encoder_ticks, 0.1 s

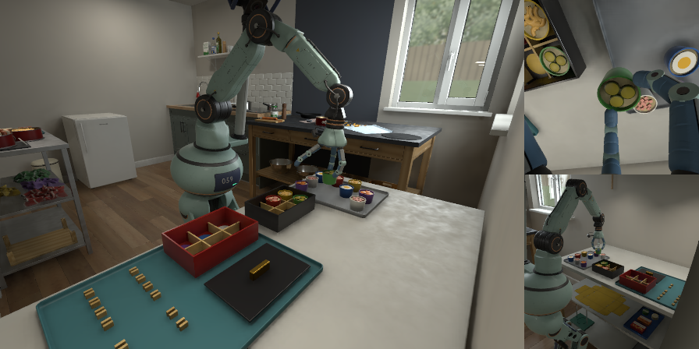R joints -13 29 98 -5 49 -28, 475 103 916, -5 -4 -100, 71 70 -7, 106, tips 0 -111 126, 31 18 147, -31 17 147. Torso joints 263. Base. Camera 882 -679 1194, -64 69 -33, 73 68 0
1903,2376,3158,1994,2603,1725,106,0,-111,126,31,18,147,-31,17,147,263,0,0,2048

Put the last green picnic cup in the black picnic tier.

1957,2333,3233,1991,2570,1670,91,0,-112,126,21,17,145,-22,16,145,263,0,0,2048
